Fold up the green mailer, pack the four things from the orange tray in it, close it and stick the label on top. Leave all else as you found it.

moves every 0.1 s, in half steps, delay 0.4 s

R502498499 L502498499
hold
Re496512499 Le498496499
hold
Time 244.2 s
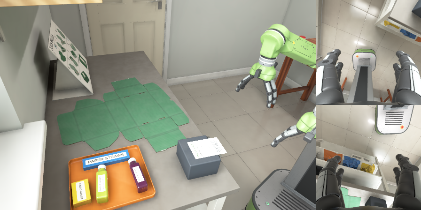C536 R604630447500600500562500422126t518426647i518574647m482574647r482426647e678588453 L604624358500600500438500578126t518574647i518426647m482426647r482574647e678578368

hold
L504498501
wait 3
B500498499
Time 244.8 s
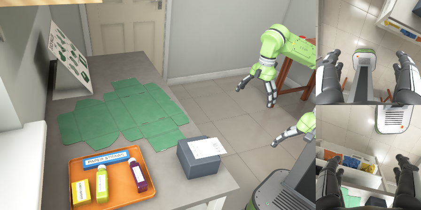C536 R604630447500600500562500421126t518426647i518574647m482574647r482426647e678589453 L604624358500600500438500578126t518574647i518426647m482426647r482574647e678578368

B501494497
B503487495
B505480492
B506473489
B507468486
R498502508 B508462484
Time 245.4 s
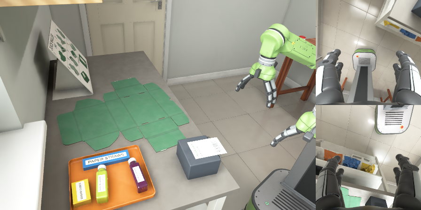C536 R603630448500600500562500421126t518426647i518574647m482574647r482426647e677589454 L603624358500600500438500579126t518574647i518426647m482426647r482574647e677578369

B509457482
B510452480
B511448478
B511445477
B512442476
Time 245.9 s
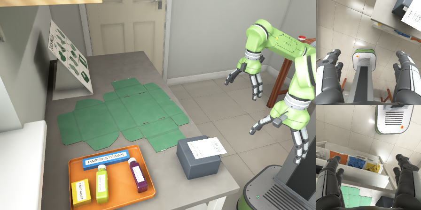C536 R593630462500600500558500419126t518426647i518574647m482574647r482426647e667589465 L588624373500600500442500581126t518574647i518426647m482426647r482574647e663578380

B512439474
B513437473
B513437473
B513437474
B512438474
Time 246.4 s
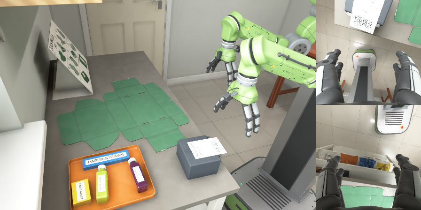C536 R575630491500600500552500414126t518426647i518574647m482574647r482426647e649589488 L563624402500600500448500586126t518574647i518426647m482426647r482574647e639578403

B512439474
B512441475
B511444477
R503498497 B511447478
B510452480
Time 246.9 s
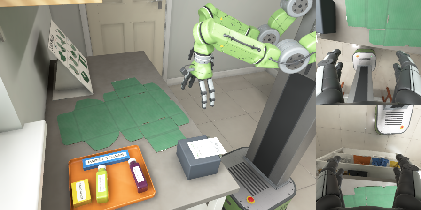C536 R556630527500600500543500410126t518426647i518574647m482574647r482426647e630589517 L536624440500600500457500590126t518574647i518426647m482426647r482574647e612578433

B509457481
B508462484
B507467486
B506473489
B504480491
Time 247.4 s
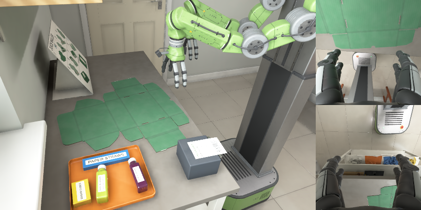C536 R543630560500600500535500406126t518426647i518574647m482574647r482426647e616589543 L516624475500600500465500594126t518574647i518426647m482426647r482574647e591578462

B503486494
B502493497
hold
hold
hold
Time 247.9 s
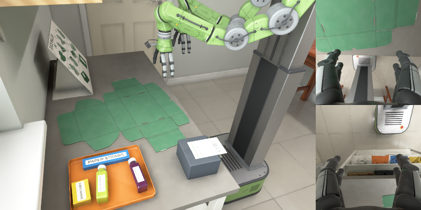C536 R537630579500600500531500405126t518426647i518574647m482574647r482426647e609589559 L506624495500600500469500595126t518574647i518426647m482426647r482574647e580578478

hold
hold
hold
hold
hold
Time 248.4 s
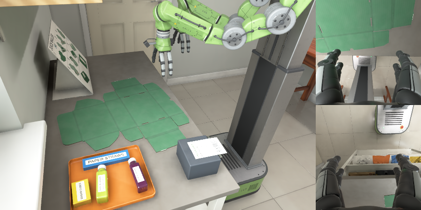C536 R537630580500600500530500405126t518426647i518574647m482574647r482426647e608589560 L505624497500600500470500595126t518574647i518426647m482426647r482574647e579578480

hold
hold
hold
hold
hold
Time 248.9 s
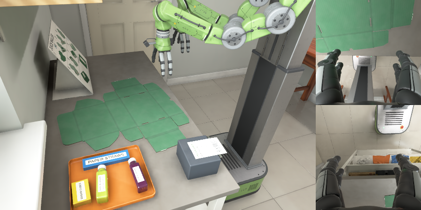C536 R537630581500600500530500405126t518426647i518574647m482574647r482426647e608589560 L505624498500600500470500595126t518574647i518426647m482426647r482574647e578578480

hold
hold
hold
hold
hold
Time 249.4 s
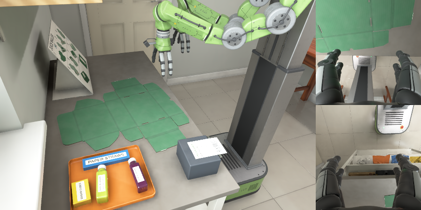C536 R537630581500600500530500405126t518426647i518574647m482574647r482426647e608589560 L505624497500600500470500595126t518574647i518426647m482426647r482574647e578578480

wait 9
R483494480499502504500t500503500i500497500m500497500r500503500 L497496482502480499500t500497500i500504500m500504500r500496500
R460488459498504506500t500509500i500491500m500491500r500509500 L490492462506456495500t500491500i500509500m500509500r500491500
R435482435497504510500t500512500i500488500m500488500r500512500 L482488439509430492500t500488500i500512500m500512500r500488500
R419480420496506513500t500510500i500489500m500489500r500511500 L476486424509412490500t500489500i500511500m500511500r500489500
R409476411494506515500i500501500m500501500r500499500 L473482415510402488500t500492500i500504500m500504500r500496500
R407474411494506515500t500505502i500489502m500489502r500511502 L473482413512400489500i500504500m500504500r500496500
R410474409494508515500t500495500i500499500m500499500r500501500 L475482414511398491500t500499501i500512501m500512501r500488501
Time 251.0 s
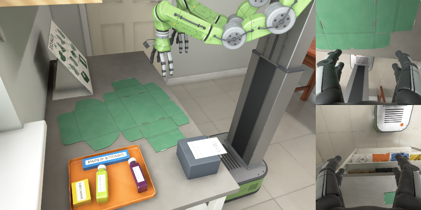C536 R533629577498600499529500404125t518430647i518570647m482570647r482430647e605590561 L504623494501600502456499590125t518571647i518430647m482430647r482570647e577577478

R410474409494508515500t500500499 L477482414512398495500t500505500i500501500m500501500r500499500
R409474411493508517500t500501498i500501498m500501498r500499498 L477482414513398500500t500500499i500500499m500500499r500500499
R409474411493506517500t500506500i500493500m500493500r500507500 L479482415514398502500t500491500i500511500m500511500r500489500
R411476412493506517500t500519501i500472500m500472500r500528500 L479482415513398504500t500498499i500498499m500498499r500502499
R409474411493506517500t500504501i500495501m500495501r500505501 L479482415515396506500t500501500m500497500
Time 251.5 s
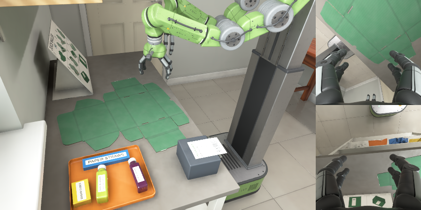C536 R509624555487599496523499403101t518440648i518557648m482557648r482443648e588592561 L496619473504599515403501524100t518558647i518442647m482442647r482558647e570573466

R409474413493508517500t500497499i500507499m500507499r500493499 L476482416514398508500t500504500
R409474413493508517500 L478482419512398510500t500501500
R409474413493508517500 L477482421509398511500i500499500r500501500
R409476413493506517500 L477484422505398512500
R409476413493506517500 L477482422502396515500
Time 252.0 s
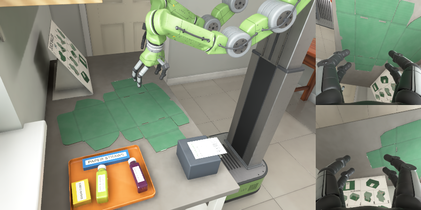C536 R484618531474596493517498402075t518452648i518542648m482542648r482458648e568589554 L489615451484596523423502436096t518557647i518446647m482446647r482554647e572575454

R409474413493506517500 L477482422499396516500
R408474415493508517500 L476484424497400516500
R409476418493508517500 L475484428497404516500
R428480431494506515500 L479486444498420514500
R449484452495504511500 L485488458497442510500
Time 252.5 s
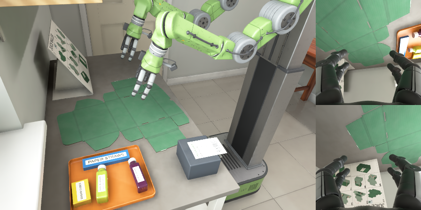C536 R459612507462592491511495401100t518442646i518558647m482558647r482442647e550579541 L482610428460592502506505400100t518558647i518442646m482442647r482558646e576579450

R476490476 L493492479496468505500
R493492496499500504500 L501494496498488501500
hold
hold
hold
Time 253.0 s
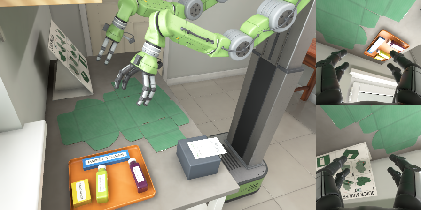C536 R438607488452587490506491401100t518442646i518558647m482558647r482442647e537561529 L475607410461587470572509432100t518558647i518442646m482442647r482558646e572575451

hold
hold
R503498505
hold
hold
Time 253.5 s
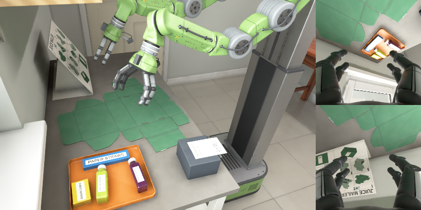C536 R437606487451586489506491401100t518442646i518558647m482558647r482442647e536560529 L475607410462586467576509436100t518558647i518442646m482442647r482558646e571574451

hold
hold
R502502501 L504502501
R502510501e496506499 L504510501e496510499
R504524501e496522499 L504524501e496524499
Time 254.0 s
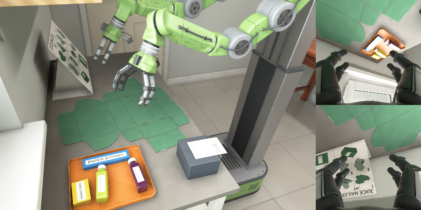C536 R436607487450586489506491401100t518442646i518558647m482558647r482442647e536560529 L475607409462586467576509435100t518558647i518442646m482442647r482558646e571574451

R505538504e498536499 L501536502e494536498
R503546503e498540499 L501546502e496542499
R501556502e496542499 L501556502e498546499
R502554501e496542499 L502554501e498546499
R504544501e496540499 L504546501e496544499
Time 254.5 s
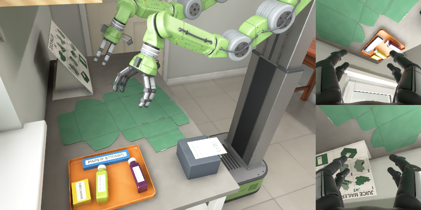C536 R436609487451586489506491401100t518442646i518558647m482558647r482442647e536563529 L475610409462586467576509435100t518558647i518442646m482442647r482558646e571577451

R504542501e498540499 L504542501e496542499
R503542503e496540499 L504542501e496540499
R503540503e496538499 L502540501e494540498
R504542501e498538499 L502540501e494540498
R504544501e498540499 L502542501e496540499
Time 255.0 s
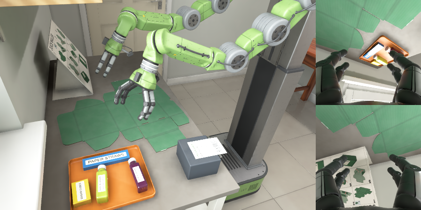C536 R436623487450586489506491401100t518442646i518558647m482558647r482442647e536575529 L475623410462586467576509435100t518558647i518442646m482442647r482558646e571590451

R502542501e496538499 L501544502e496540499
R503542503e496538499 L503542503e496542499
R503538503e498538499 L504538501e496540499
R503530503e496536499 L502530501e494536498
R504518501e496524499 L502518501e494524498
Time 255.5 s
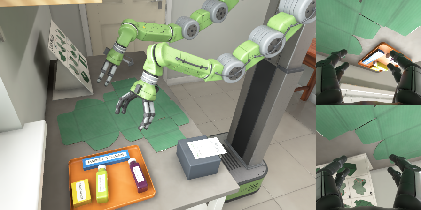C536 R436635487450586489506491401100t518442646i518558647m482558647r482442647e536587529 L475635409462586467576509435100t518558647i518442646m482442647r482558646e571602451

hold
hold
hold
hold
hold
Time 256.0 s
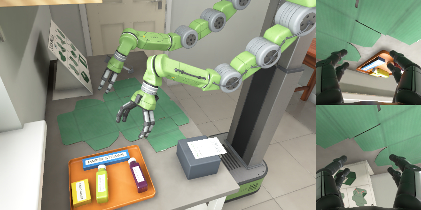C536 R436644487451586489506491401100t518442646i518558647m482558647r482442647e536598529 L475645410462586467576509436100t518558647i518442646m482442647r482558646e571612451

R501512502 L503514505497500503500
R502528501 L504528509491500508500
R504542501 L505542512489502509500
R506544502 L504544509489502509500
R505534504 L504536507
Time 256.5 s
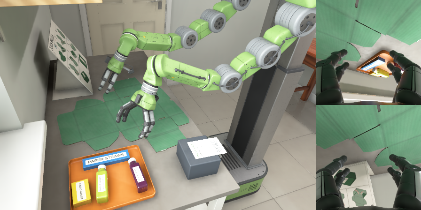C536 R437644487450586489506491401100t518442646i518558647m482558647r482442647e536598529 L475644409462586467576509435100t518558647i518442646m482442647r482558646e571612451

R503520503 L503520505497500503500
R502510501 L502512501
hold
R502508501498500499500
hold
